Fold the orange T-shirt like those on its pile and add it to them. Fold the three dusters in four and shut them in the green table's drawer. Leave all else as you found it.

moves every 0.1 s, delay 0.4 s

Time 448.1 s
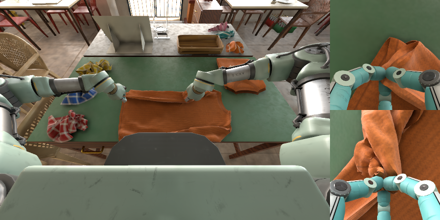C558 R540632355499592540519539410001t500490643i507502642m491503642e603548317 L435635359500591541541463583001t500509642i507497642m493496642e380559297 E500558

hold
R501492502e499493501 L501496500e502501502
R501484506e499488501 L501494502e503496504
R500474512e500481500 L501490505
R500467516e498478500 L501487507
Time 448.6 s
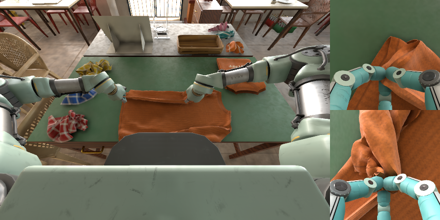C558 R540632355500591541519540410001t500490643i507502642m491503642e603549317 L436635359500591541541463583001t500509642i507497642m493496642e380560297 E500558

R500464520 L500486509
R499465523 L501486511
R499469525 L501488512
R499474526 L501489513
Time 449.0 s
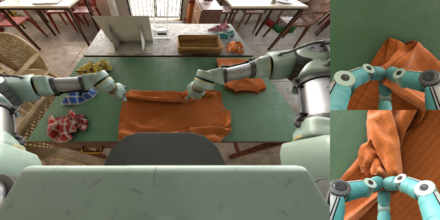C558 R540627358500591541519540410001t500490643i507502642m491503642e602545317 L436634360500591541541463583001t500509642i507497642m493496642e380559298 E500558

R499480528499500500500 L501491514
R499484530497499500500 L501492514
R499488534495498499500 L501494516
R499491537493497499500 L500495517
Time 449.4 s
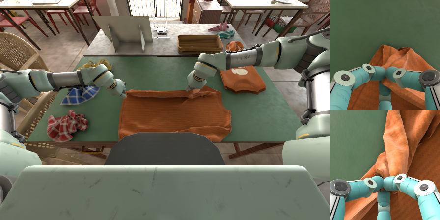C558 R540617365500591541519540410001t500490643i507502642m491503642e602538317 L436630363500591541541463583001t500509642i507497642m493496642e381556299 E500558

R498492539492496499500 L501495519
R498494540492496499500 L501495519
R498495540492496499500 L501496519
R498497538493496499500 L501497518
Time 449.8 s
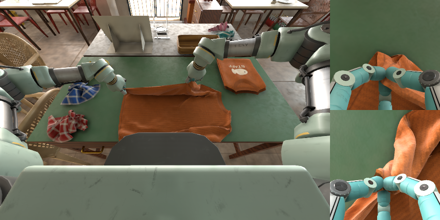C558 R539612377500593536521535409001t500490643i507502642m491503642e596536320 L436628369500591541541463583001t500509642i507497642m493496642e384555302 E500558

R498501535496496499500 L501498517
R498507531499496499500 L501500515
R498516529502496499500 L501502513
R499523527503496499500 L502504512
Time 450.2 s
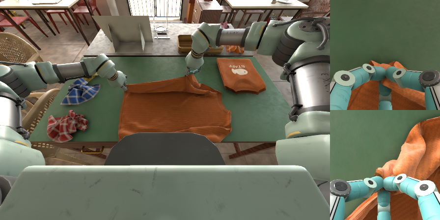C558 R538611389500596528525527407001t500490643i507502642m491503642e589536323 L436627375500591541541463583001t500509642i507497642m493496642e386555303 E500558

R499525522 L501505510
R499521516502498499500 L501504508
R500513509
hold
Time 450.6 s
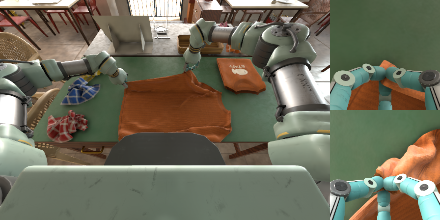C558 R537615401500597526530525408001t500490643i506502642m491503642e576543327 L436628381500591541541463583001t500509642i507497642m493496642e390556307 E500558

R501501499
hold
hold
hold
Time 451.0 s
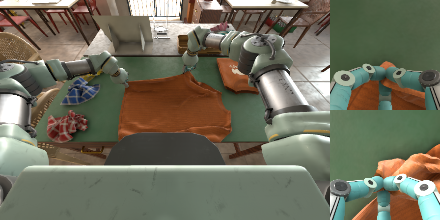C558 R537621405500596527531526409001t500490643i506502642m491503642e571548328 L436629383500591541541463583001t500509642i507497642m493496642e391557307 E500558

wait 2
R501495493 L501497495
R502491488 L501495491
R503487480 L500493486
R503486474 L500492481
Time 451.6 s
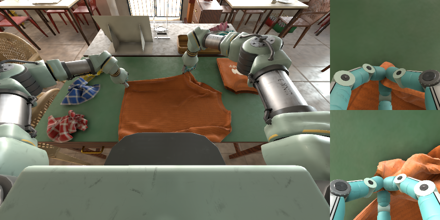C558 R537621405500596528532526409001t500490643i506502642m491503642e571548328 L436629383500591541541463583001t500509642i507497642m493496642e391557307 E500558

R503487469 L500493479
R503490467 L500494478
R503495467 L500497478
R503499466 L500500478
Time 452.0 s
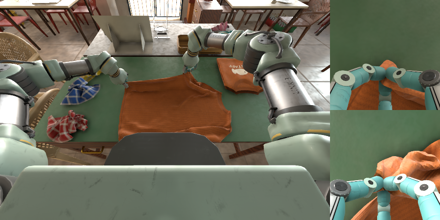C558 R537619402500596528532526409001t500490643i506502642m491503642e574546328 L436628380500591541541463583001t500509642i507497642m493496642e390556306 E500558

R502503466 L500503478e492499493
R502505465 L500505478
R502507466 L500505479
R502508468e514498494 L501505480
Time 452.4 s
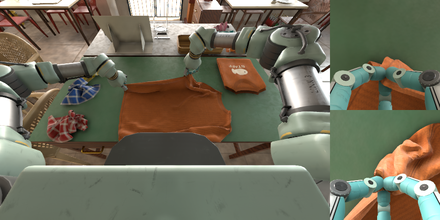C558 R538616392500596528532527409001t500490643i506502642m491503642e583541325 L436627374500591541541463583001t500509642i507497642m493496642e386555304 E500558

R502510470502502501500 L501506482
R502513471504504502500 L500507484
R502517472506505502500 L500509485
R501520474506506503500 L500510486
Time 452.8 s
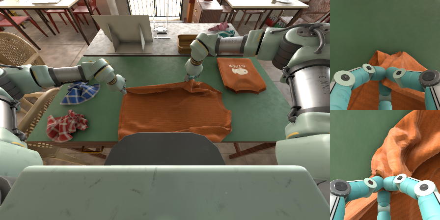C558 R539618381500596528532526409001t500490643i506502642m491503642e590539323 L436628367500591541541463583001t500509642i507497642m493496642e383554301 E500558

R501524475507506503500 L500510487
R501526477506506503500 L500510488
R501524481506506502500 L500509490
R500519485505505502500 L500507492
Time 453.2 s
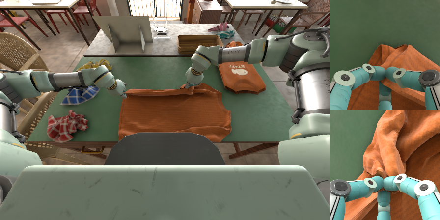C558 R539623372500595532527531409001t500490643i506502642m491503642e596540321 L436632362500591541541463583001t500509642i507497642m493496642e382556299 E500558

R500512491503503501500 L500504496
L500502497
hold
hold
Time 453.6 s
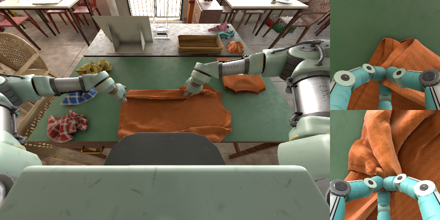C558 R539631366499592539520538410001t500490643i506502642m491503642e599546319 L436635359500591541541463583001t500509642i507497642m493496642e380559298 E500558

hold
hold
hold
R500498499
hold
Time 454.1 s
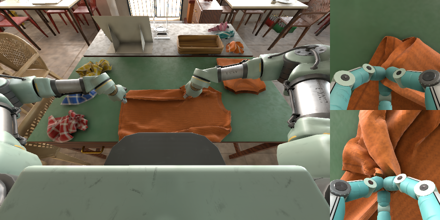C558 R539634365500591540518540410001t500490643i506502642m491503642e599549319 L436637358500591541541463583001t500509642i507497642m493496642e380559297 E500558

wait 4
R500502498 L500500498
R500506496 L500502496
R500509495 L500504495
R500509494 L501504494
R500506495 L501503495
R501503495t500520487i475488480m526487479 Lt500481488i474514479m526515479
Rt500516491i480490486m522489485 L500499497t500486492i480511485m520511485
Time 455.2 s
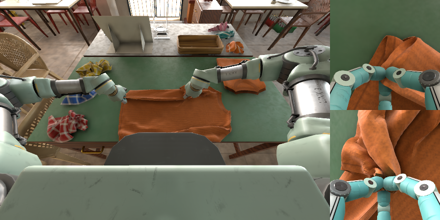C558 R539635364500591540518540410001t500490643i506502642m491503642e599550319 L436637358500591541541463583001t500509642i507497642m493496642e380560297 E500558

Rt500514492i482492488m520491487 Lt500488493i482510487m518510487
Rt500509495i488495492m514494492 Lt500492496i488506492m512507492
R500499498t500499500i500502500m502501500 L501499498t500502501i499499500m501500500
Rt500492503i509507504m493506504 Lt500508503i508494503m492495503
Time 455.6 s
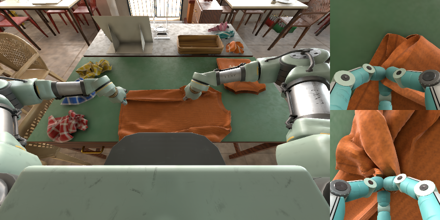C558 R539637363499591540518540410001t500490643i506502642m491503642e599552319 L436639357500591541541463583001t500510643i507497642m493496643e380561297 E500558

Rt500491503i510508505m492507504 Lt500509504i510493504m490494504
Rt500492503i510508504m491507504 Lt500508503i510493504m490493504
Rt500495501i507505502m494504501 Lt500506501i507495502m493495502
Rt500496500m496502500 Lt500504500
R501498498 L500498498i502499500
